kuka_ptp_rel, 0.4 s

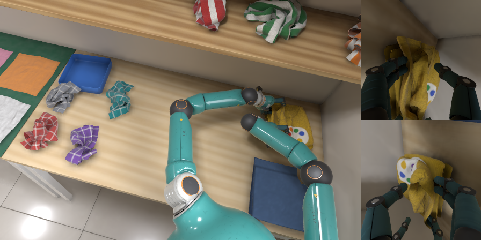R joints 141 8 -104 60 75 -99 -52, 615 57 864, 56 -55 -62, -37 50 -78, 54, tips 0 -36 145, 12 35 146, -12 35 147. L joints 104 67 -65 86 -97 38 -4, 740 133 874, 63 -50 -60, 33 -52 79, 54, tips 0 36 145, 12 -35 146, -12 -35 147. Torso joints 316. Base. Camera -132 136 1842, 46 28 -84, 59 -80 6

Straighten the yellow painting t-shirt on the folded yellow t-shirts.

R: PTP_REL {A1 1.42, A2 -1.29, A3 2.78, A4 -1.84, A5 3.75, A6 0.49, A7 -0.03}
R: GRIP(54.7)
L: PTP_REL {A1 1.44, A2 3.40, A3 0.00, A4 2.07, A5 2.72, A6 5.86, A7 -2.47}
L: GRIP(54.6)
SET_torso({t1 1.0})
